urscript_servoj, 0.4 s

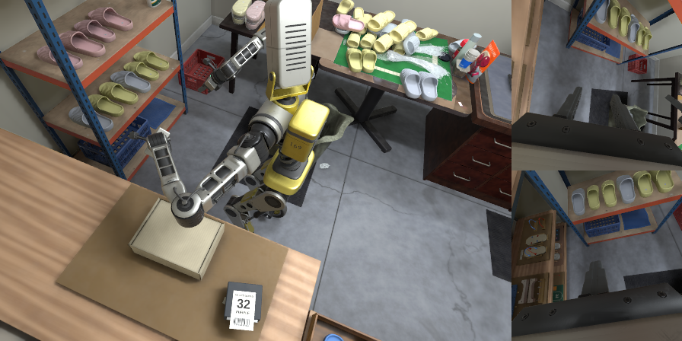R joints 100 45 -115 120 -135 57 85, 499 -135 929, 64 14 -76, 16 -99 -5, 0. L joints 62 80 -66 120 -94 49 43, 451 262 951, 48 -42 -77, -3 -89 46, 53. Torso joints 394. Base. Camera -159 804 1912, 17 -54 -82, -89 -45 11
servoj([1.7471, 0.7884, -2.0006, 2.0919, -2.3608, 0.9969, 1.4848]) # right
rq_move(255) # right
servoj([1.0745, 1.3983, -1.1585, 2.0888, -1.6472, 0.8577, 0.7546]) # left
rq_move(133) # left
set_torso([0.394])
set_base([0.000, 0.000, 0.0000])

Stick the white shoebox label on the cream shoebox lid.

servoj([1.7436, 0.7824, -2.0008, 2.0813, -2.3575, 0.9931, 1.4819]) # right
servoj([1.0745, 1.3919, -1.1591, 2.0810, -1.6463, 0.8597, 0.7517]) # left
set_base([-0.054, 0.002, -0.0579])
